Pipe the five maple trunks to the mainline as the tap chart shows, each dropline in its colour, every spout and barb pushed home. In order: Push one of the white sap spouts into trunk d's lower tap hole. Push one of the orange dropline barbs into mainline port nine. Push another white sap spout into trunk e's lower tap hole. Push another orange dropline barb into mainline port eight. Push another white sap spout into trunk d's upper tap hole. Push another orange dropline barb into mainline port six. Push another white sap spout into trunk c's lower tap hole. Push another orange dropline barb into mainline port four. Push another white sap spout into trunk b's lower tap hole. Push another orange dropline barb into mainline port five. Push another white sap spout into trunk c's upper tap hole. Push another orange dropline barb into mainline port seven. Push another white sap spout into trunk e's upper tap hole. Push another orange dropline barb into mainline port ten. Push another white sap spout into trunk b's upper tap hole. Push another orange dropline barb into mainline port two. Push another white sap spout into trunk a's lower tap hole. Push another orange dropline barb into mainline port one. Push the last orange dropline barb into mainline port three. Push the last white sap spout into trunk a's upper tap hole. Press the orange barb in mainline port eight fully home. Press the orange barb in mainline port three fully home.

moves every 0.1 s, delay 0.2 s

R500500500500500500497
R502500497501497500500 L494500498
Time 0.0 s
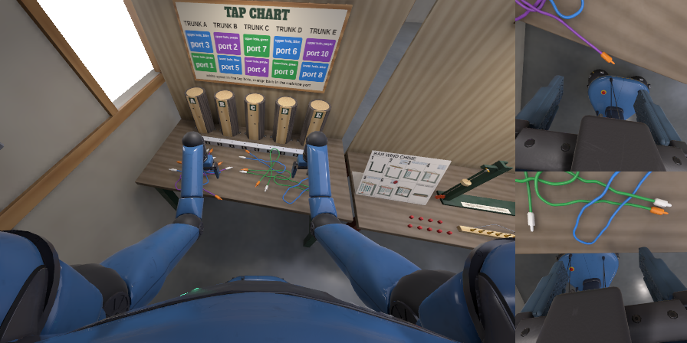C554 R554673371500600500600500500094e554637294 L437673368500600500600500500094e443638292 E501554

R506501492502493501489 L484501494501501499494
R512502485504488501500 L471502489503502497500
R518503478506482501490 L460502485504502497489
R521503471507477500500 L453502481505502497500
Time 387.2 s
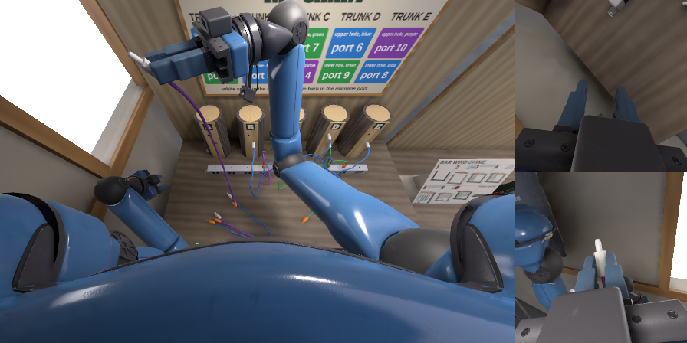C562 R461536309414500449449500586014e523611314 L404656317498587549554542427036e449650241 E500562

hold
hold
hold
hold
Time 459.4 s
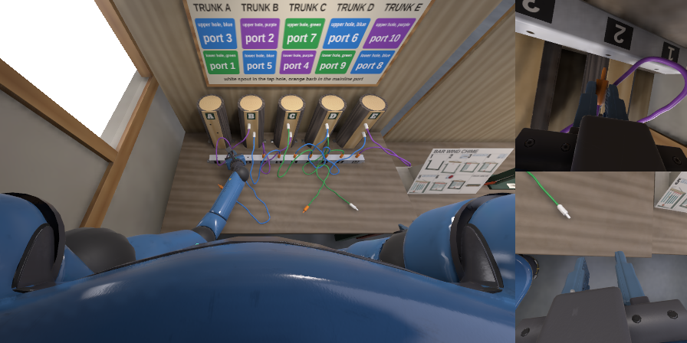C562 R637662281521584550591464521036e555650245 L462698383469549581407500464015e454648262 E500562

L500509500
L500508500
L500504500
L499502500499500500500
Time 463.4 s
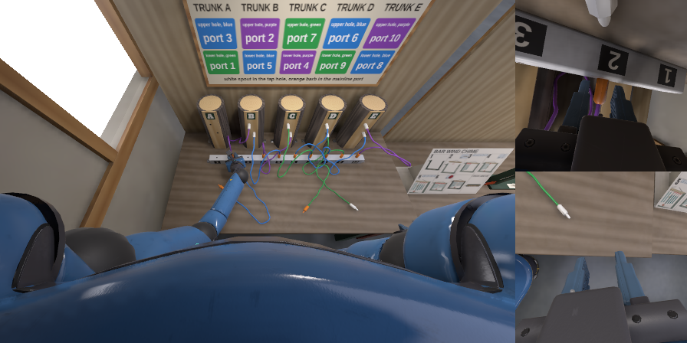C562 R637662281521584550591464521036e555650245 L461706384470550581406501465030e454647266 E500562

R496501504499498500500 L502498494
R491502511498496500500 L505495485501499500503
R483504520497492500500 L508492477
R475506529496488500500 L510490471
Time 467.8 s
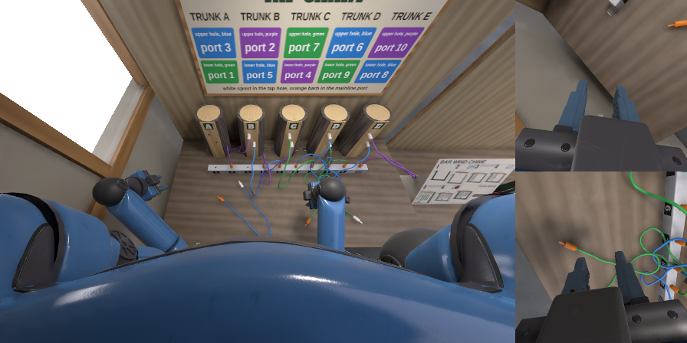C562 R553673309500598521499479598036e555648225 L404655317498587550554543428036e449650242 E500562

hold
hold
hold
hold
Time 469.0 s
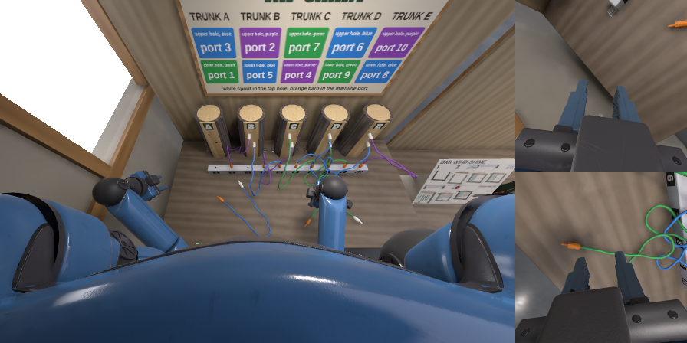C562 R558676309504598517528482594036e554648224 L404655317498587549554542427036e450650240 E500562

R517505500498528500500
R517505500499528500500
R516505500499528499500
R517505499499528499500
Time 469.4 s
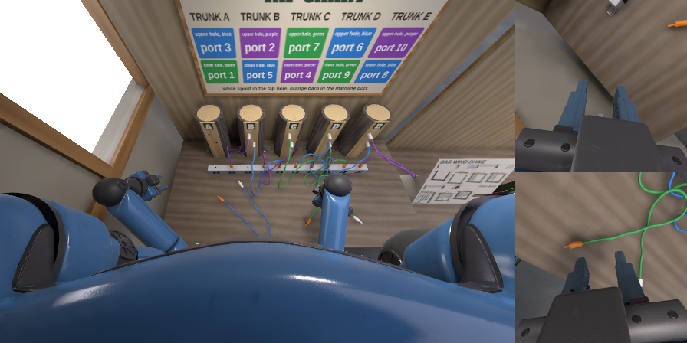C562 R566678309508599512566486574036e552649228 L404655317498587550554542427036e449650240 E500562

R517505498500528499500
R517504498500528498500
R516504499500528498500
R516505499500528498500
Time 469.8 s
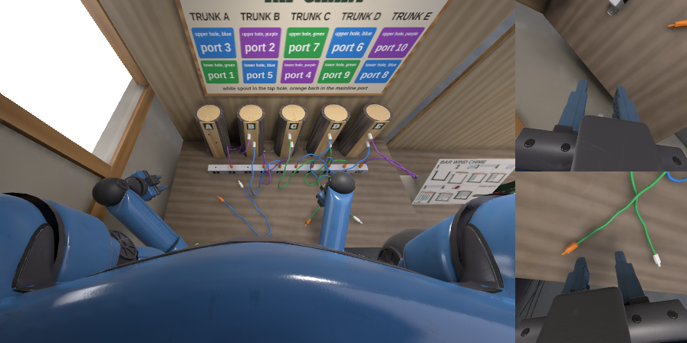C562 R573680309513599506591485540036e552649231 L404655317498587550554542427036e449650240 E500562

R517505498501528498500
R517504498501528497500
R517504498501527496500
R516504498501527496500
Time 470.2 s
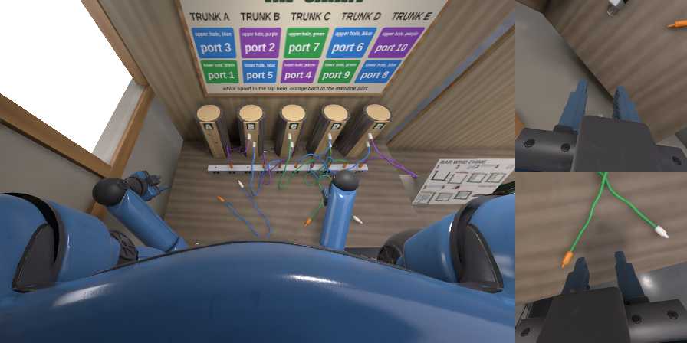C562 R580682308518598500598482498036e552650234 L404655317498587550554542427036e449650240 E500562

R516504497502527496500
R517504497502528496500
R517504497502528495500
R516504498503527494500
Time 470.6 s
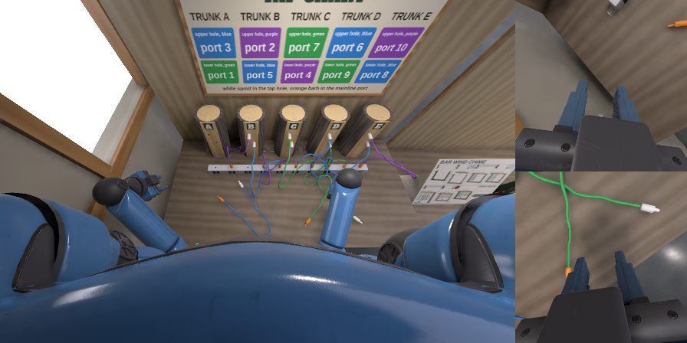C562 R588684307522597494588477457036e552650237 L404655317498587550554542427036e449650240 E500562

R516504497503527494500
R517503497503527494500
R517503497503527494500
R516504496503526493500
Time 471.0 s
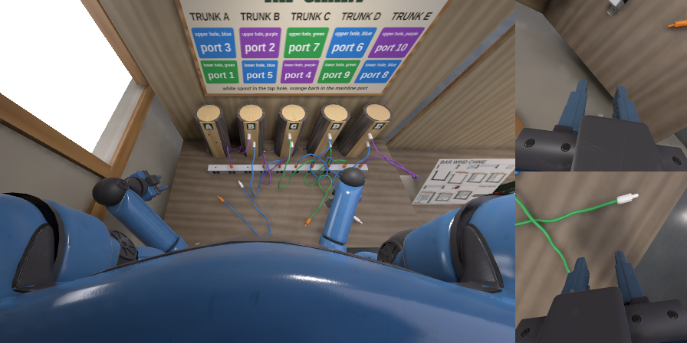C562 R595686306526596488560474424036e553650241 L404655317498587550554542427036e449650240 E500562

R516503496504526492500
R516503496504527492500
R516503496504527492500
R516503496504526492500
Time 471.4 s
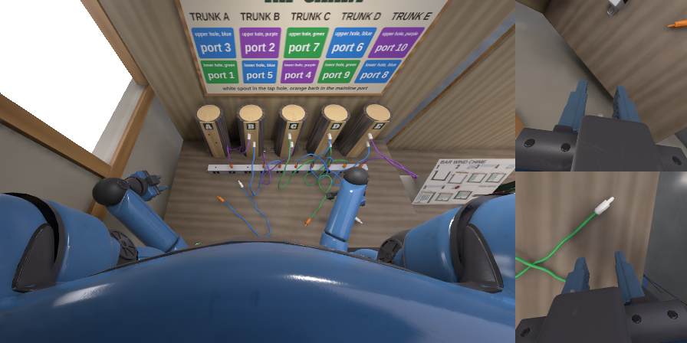C562 R603688305530594481521474406036e554650244 L404655317498587550554542427036e449650240 E500562

R516503496504526491500
R516503495504526490500
R516503496505525490500
R517506496505525490500
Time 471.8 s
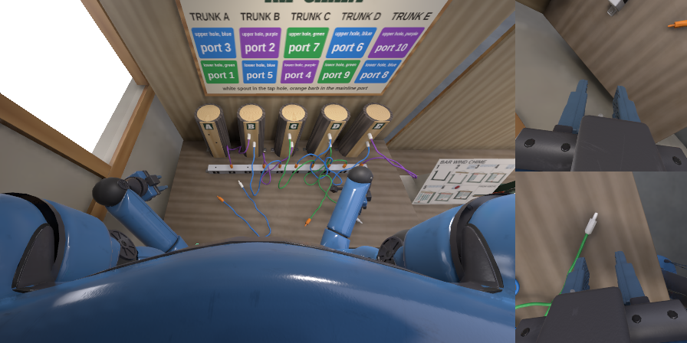C562 R610689303533591474479480404036e555650247 L404655317498587550554542427036e449650240 E500562

R517510495505524490500
R518519496505520491500
R517528497504516492500
R512526498502510495500
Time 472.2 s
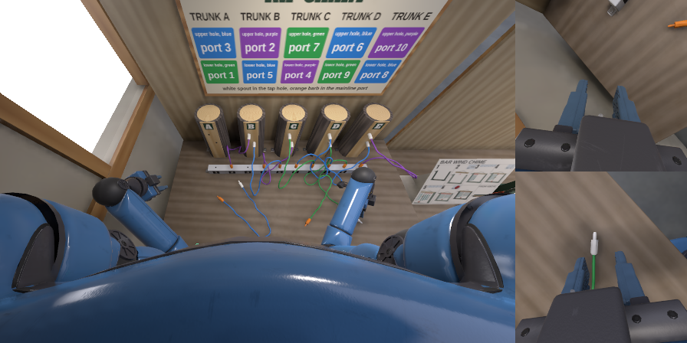C562 R617693301535588468443493418036e557650250 L404655317498587550554542427036e449650240 E500562

R508517499501505497500
R504508500
hold
R499500500
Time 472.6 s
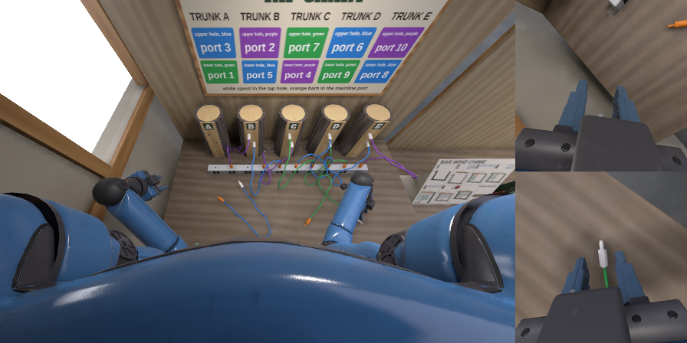C562 R622703300537586466432500427036e559650252 L404655317498587550554542427036e449650240 E500562

hold
R500501500
R501507499500501500500
R503515497500503500500
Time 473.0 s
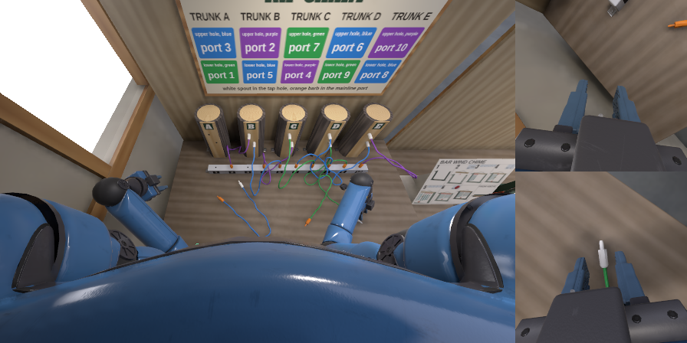C562 R622703301537587466432500426036e559650253 L404655317498587550554542427036e450650240 E500562

R503520496500503500500
R503522497500502499500
R502520498
R500517499500501500500
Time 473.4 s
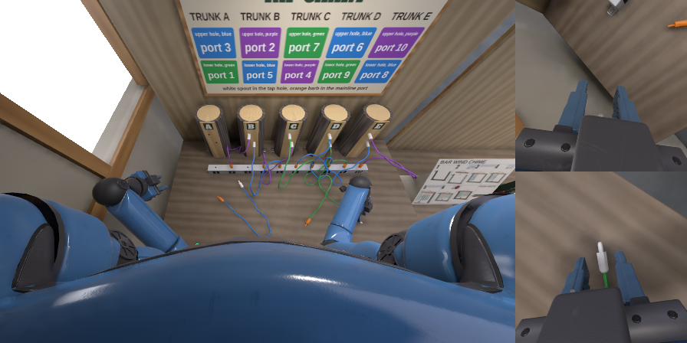C562 R623710299536586465430500429036e559650253 L404655317498587550554542427036e449650240 E500562

R500513500
R500509500
R500505500
hold
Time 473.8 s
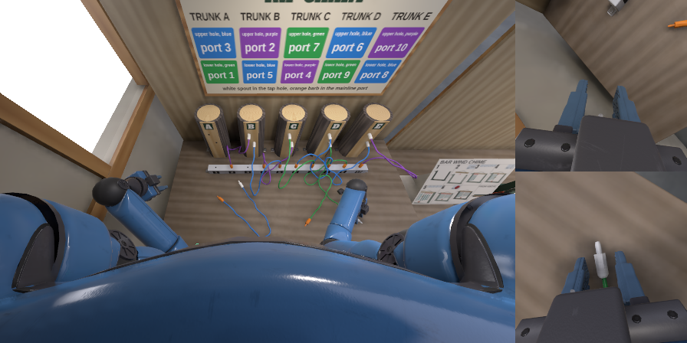C562 R624718299536586464429500430036e560650255 L404655317498587550554542427036e449650240 E500562

hold
R500500500500500500464
hold
hold
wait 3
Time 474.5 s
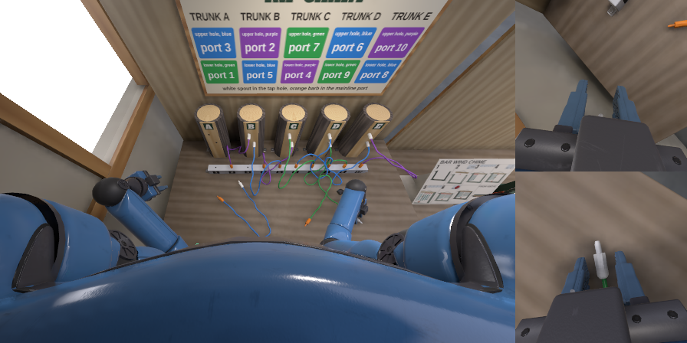C562 R624718299536586464429500430036e560650255 L404655317498587550554542427036e449650240 E500562

hold
hold
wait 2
R500489500
R500479500500499500500
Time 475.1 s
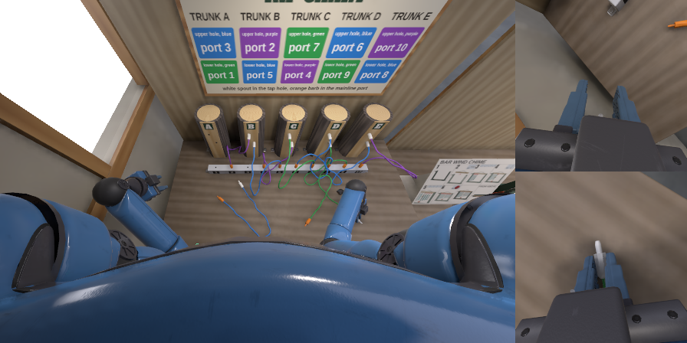C562 R624718299536586464429500430015e560650255 L404655317498587550554542427036e449650240 E500562

R499472504500494501500
R499467509500489501500
R498462515501483501500
R497458519501478501500
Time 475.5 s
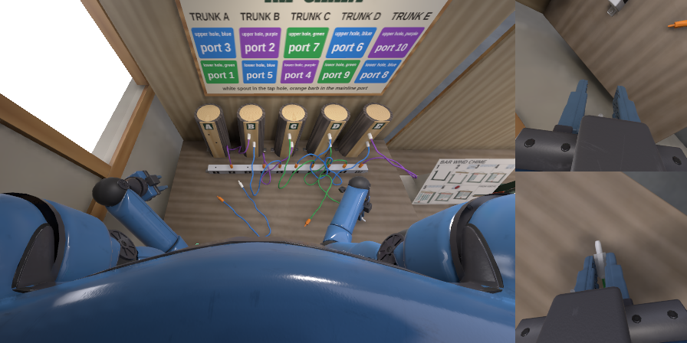C562 R624711300537587466432500427015e559650253 L404655317498587550554542427036e449650240 E500562

R496456520500476500500
R495457520500477499500
R493456521500478497500
R490455522500479496500
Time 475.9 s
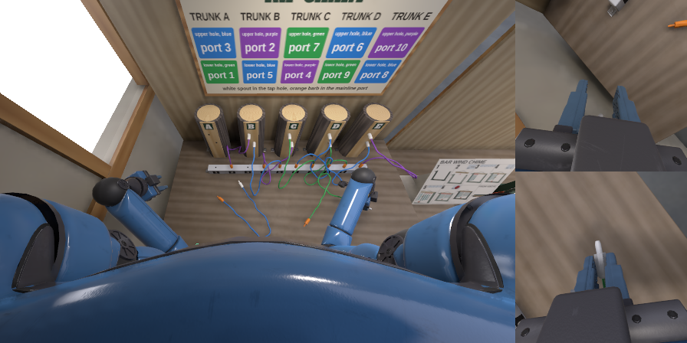C562 R622690309545587482461501408015e557650250 L404655317498587550554542427036e449650240 E500562

R487455522500481495500
R485454522500483494500
R483454522501484493500
R482455521501484492500
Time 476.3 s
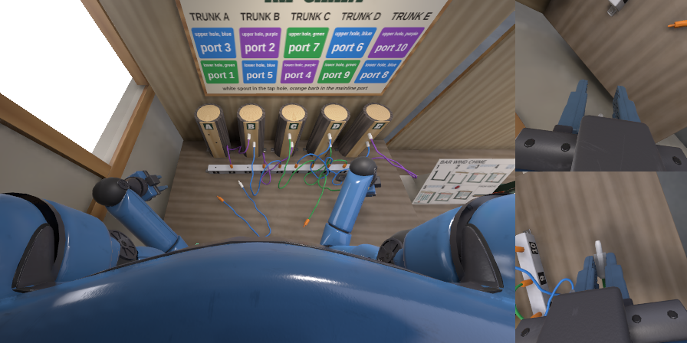C562 R617670318555584497491502400015e556650251 L404655317498587550554542427036e449650240 E500562

R483454520499486491500
R485453519498487489500
R486452516497489488500
R487450513497491486500
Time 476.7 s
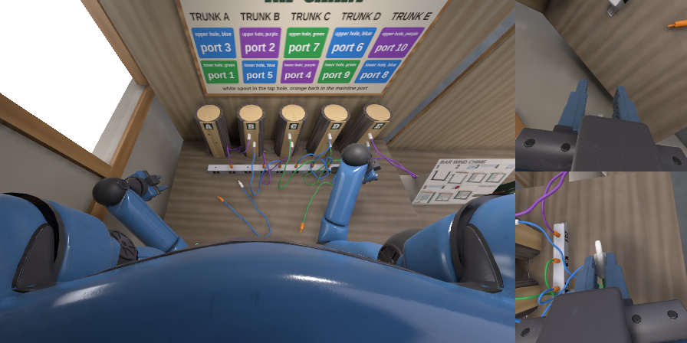C562 R609649327564576511515502401015e557650255 L404655317498587550554542427036e449650240 E500562

R489448510496494484500
R491447507494496482500
R493446504493498481500
R494445502493500480500
